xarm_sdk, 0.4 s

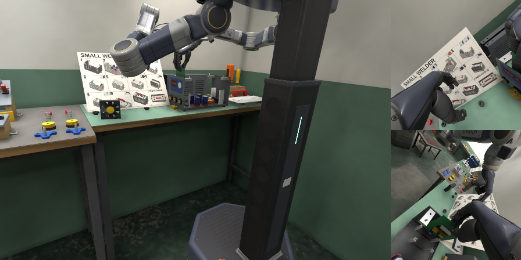R 442 123 1029, 16 8 -98, -6 100 8, 0, tips 16 40 124, 24 53 125, 7 52 126, -10 43 56, -22 42 51. L 465 304 1038, 0 0 -100, -100 1 0, 60, tips 15 -10 124, 24 -84 125, 6 -84 125, -10 -41 66, -21 -40 59. Base. Camera -550 689 1104, 78 -53 -34, -55 -83 5
right.set_servo_cartesian([441.5, 122.5, 1029.1, 175.6, 9.7, -177.5])
right.set_gripper_position(0)
right.move_thumb(15.5, 40.5, 124.0)
right.move_index(23.9, 53.1, 125.1)
right.move_middle(7.2, 52.3, 125.5)
right.move_ring(-9.8, 42.7, 56.0)
right.move_little(-21.8, 41.8, 51.0)
left.set_servo_cartesian([465.2, 303.9, 1038.0, 179.9, -0.1, -90.5])
left.set_gripper_position(529)
left.move_thumb(14.8, -9.6, 124.2)
left.move_index(23.8, -84.4, 125.4)
left.move_middle(6.2, -84.4, 125.4)
left.move_ring(-10.3, -40.6, 66.4)
left.move_little(-21.4, -39.5, 59.2)
base.move(0.0, 0.0, 0.0)

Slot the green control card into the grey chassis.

right.set_servo_cartesian([441.3, 122.2, 1018.7, 175.6, 9.7, -177.5])
right.move_thumb(16.5, 53.3, 119.2)
right.move_index(22.2, 47.0, 123.0)
right.move_middle(5.6, 45.7, 122.6)
right.move_ring(-10.0, 42.5, 55.9)
right.move_little(-21.5, 41.8, 50.9)
left.set_servo_cartesian([465.0, 303.9, 1038.1, 179.9, 0.0, -90.5])
left.set_gripper_position(533)
left.move_thumb(14.8, -9.5, 124.2)
left.move_middle(6.1, -84.1, 125.5)
left.move_little(-21.3, -39.5, 58.6)
